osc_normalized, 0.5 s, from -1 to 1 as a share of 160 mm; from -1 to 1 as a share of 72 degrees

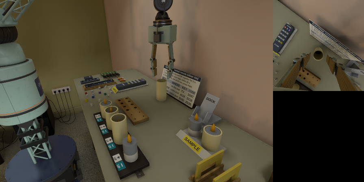R 788 -478 161, 0 0 -100, 47 -88 0, 76. Base. Camera 324 -1138 430, 38 82 -42, 89 -44 -6

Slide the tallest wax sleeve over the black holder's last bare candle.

[0.000, 0.000, -0.238, 0.000, 0.000, 0.000, 0.14, 0.000, 0.000, 0.000]
